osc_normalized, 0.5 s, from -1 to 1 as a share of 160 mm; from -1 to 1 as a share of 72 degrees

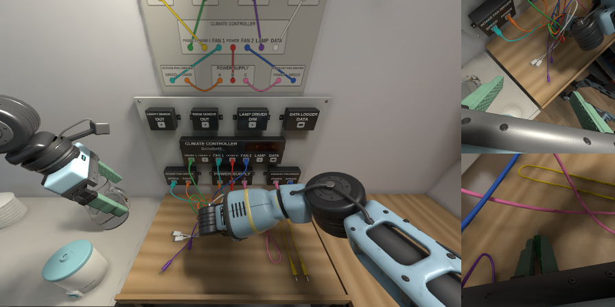R 522 -54 28, 42 -54 -73, -79 -61 -1, 10. L 430 269 301, 22 -30 -93, -82 -58 0, 109. Base. Head 0 34. Camera 180 0 579, 83 0 -55, 0 -100 0

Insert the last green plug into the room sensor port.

[-0.023, 0.002, 0.099, 0.000, 0.000, 0.000, 1.00, 0.000, 0.000, 0.000, 0.000, 0.000, 0.000, -0.99, 0.000, 0.000, 0.000, 0.000, 0.000]
